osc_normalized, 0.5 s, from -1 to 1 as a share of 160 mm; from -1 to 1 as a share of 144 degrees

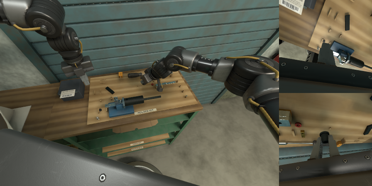R 611 113 77, 30 48 -83, -80 59 5, 17. L 428 359 192, 0 0 -100, 63 -78 0, 0. Base. Head 14 52. Camera 123 19 592, 60 15 -79, 24 -97 0

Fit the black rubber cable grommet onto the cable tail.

[-0.118, -0.281, 0.037, 0.076, 0.195, -0.162, 1.00, 0.000, 0.000, 0.000, 0.000, 0.000, 0.000, 0.99, 0.000, 0.000, 0.000, 0.000, 0.000]
